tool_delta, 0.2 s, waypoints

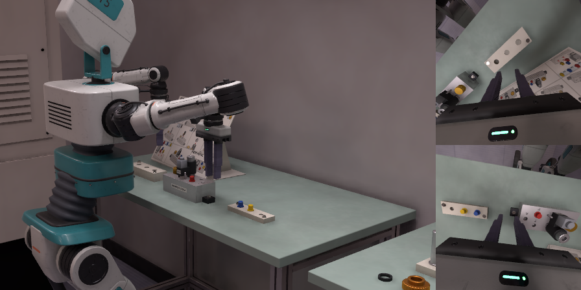R -16 537 1958, 0 100 1, -63 -1 78, 32. L -223 505 2312, 0 100 0, -11 0 99, 38. Base. Camera 1462, 0 22 98, 100 0 0

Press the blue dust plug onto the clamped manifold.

R482395519501500499500 L499501500500500501500 B500500500
